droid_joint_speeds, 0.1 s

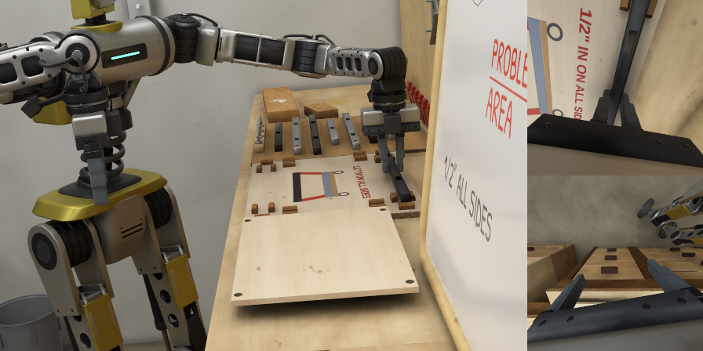R joints 97 73 -86 121 98 -98 -2, 359 -301 158, -1 0 -100, -77 64 1, 110. L joints 69 43 -67 74 73 -94 -25, 532 295 39, 0 0 -100, 80 60 0, 19. Torso joints 475. Base. Camera 1305 -1032 492, -62 73 -28, 78 62 -10

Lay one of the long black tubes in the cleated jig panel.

[0.00, 0.00, 0.00, 0.00, 0.00, 0.00, 0.00, 0.00, -0.04, -0.01, -0.01, -0.01, -0.02, 0.05, 0.00, 1.00, 0.000, 0.000, 0.000, 0.00]
